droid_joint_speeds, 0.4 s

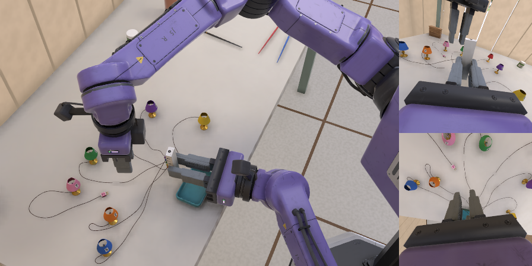R joints -56 139 -125 80 81 104 16, 578 -287 96, 0 -5 -100, -32 -95 5, 20. L joints 51 -4 98 93 -46 65 64, 484 -260 71, 80 -59 -3, -59 -80 11, 19. Torso joints 590. Camera 590 196 774, -20 -58 -79, -94 33 -1

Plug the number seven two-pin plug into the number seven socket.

[-0.38, 0.14, 0.17, -0.42, 0.09, -0.43, -0.86, 0.79, 0.00, 0.00, 0.00, 0.00, 0.00, 0.00, 0.00, 1.00, 0.000]
